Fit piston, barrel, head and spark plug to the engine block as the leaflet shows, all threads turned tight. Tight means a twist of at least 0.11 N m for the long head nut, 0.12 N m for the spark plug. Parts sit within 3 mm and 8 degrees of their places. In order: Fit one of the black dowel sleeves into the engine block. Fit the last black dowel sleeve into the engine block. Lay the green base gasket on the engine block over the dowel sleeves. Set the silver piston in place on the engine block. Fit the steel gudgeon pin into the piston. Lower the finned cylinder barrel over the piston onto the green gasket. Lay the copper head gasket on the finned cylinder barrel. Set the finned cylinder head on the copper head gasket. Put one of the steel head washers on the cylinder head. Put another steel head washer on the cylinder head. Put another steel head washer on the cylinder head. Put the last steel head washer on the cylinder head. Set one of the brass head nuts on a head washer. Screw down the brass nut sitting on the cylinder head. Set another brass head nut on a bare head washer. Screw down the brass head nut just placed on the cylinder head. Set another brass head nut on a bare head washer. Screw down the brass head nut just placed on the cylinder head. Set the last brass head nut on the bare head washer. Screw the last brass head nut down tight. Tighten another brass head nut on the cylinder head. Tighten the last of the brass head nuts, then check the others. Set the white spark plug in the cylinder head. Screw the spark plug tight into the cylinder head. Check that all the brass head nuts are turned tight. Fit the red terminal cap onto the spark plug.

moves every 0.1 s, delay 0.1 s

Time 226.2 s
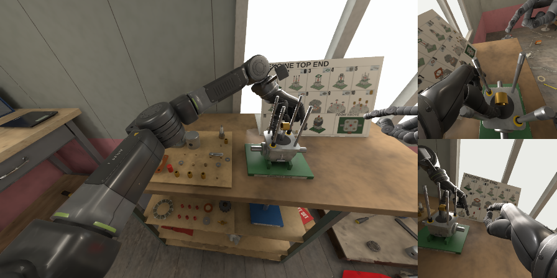C539 R591554305468582547530462587000t533578594i529610621m505540564r490538559l478537555e624520187 L562570340509591459402500478063t516505624i515397625m506457574r490460566l479461559e466546322 E525530

hold
Lt499502499
hold
hold
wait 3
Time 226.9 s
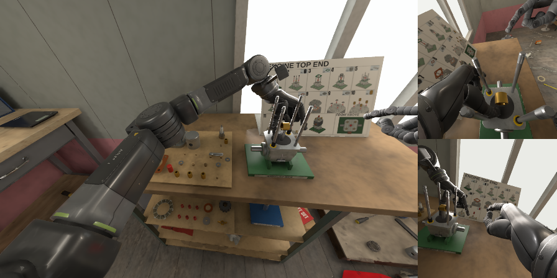C539 R591554305468582547530462587000t533578594i529610621m505540564r490538559l478537555e624520187 L562570340509591459402500478062t516504624i515397625m506457574r490460566l479461559e466546322 E525530

hold
hold
hold
hold
hold
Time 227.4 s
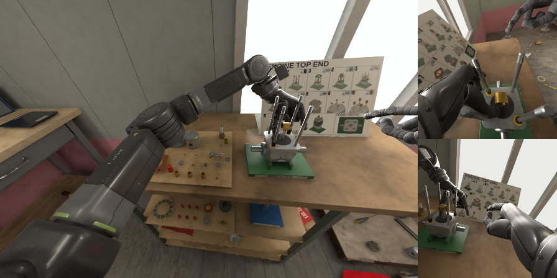C539 R591554305468582547530462587000t533578594i529610621m505540564r490538559l478537555e624520187 L562570340509591459402500478062t516504624i515397625m506457574r490460566l479461559e466546322 E525530

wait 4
Lt500502499
hold
hold
L497497500
L497486500
L497472500t498503500
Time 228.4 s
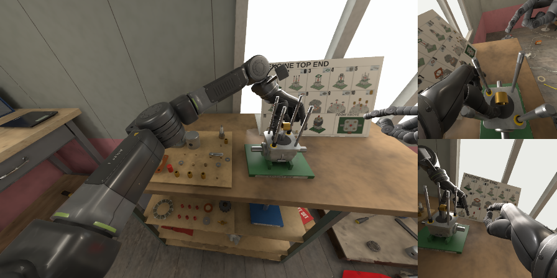C539 R591554305468582547530462587000t533578594i529610621m505540564r490538559l478537555e624520187 L562570340509591459402500478062t517504623i515397625m506457574r490460566l479461559e466546322 E525530

L498456500
L497448499t499503499
L497445499
L498444499e521465485
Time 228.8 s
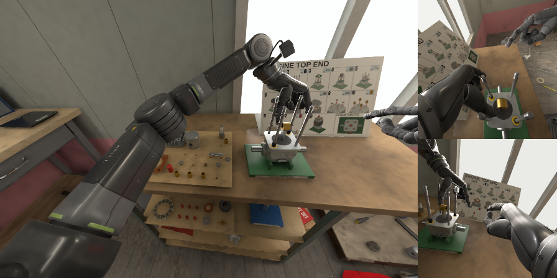C539 R591554305468582547530462587000t533578594i529610621m505540564r490538559l478537555e624520187 L562556340509591459403500478061t516503624i515397625m506457574r490460566l479461559e469538321 E525530

L497445500t499504499e525462481
L495447500t499505500
L482460498500498500500t499505501
L466477497500495499500
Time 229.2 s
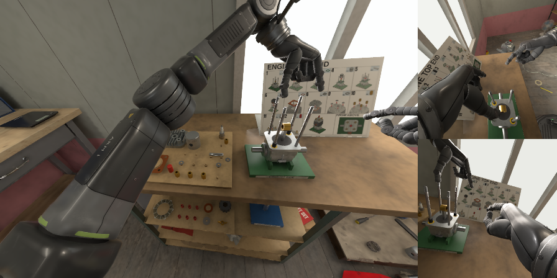C539 R591555306468582547530462587000t533578594i529610621m505540564r490538559l478537555e624520187 L561532341510591459403500478066t516508623i515397625m506457574r490460566l479461559e478523313 E525530

L449491500499491499500
L442502500499490499500e428513519
L441510498499489499500e426515512
L443516497498488499500e427519505
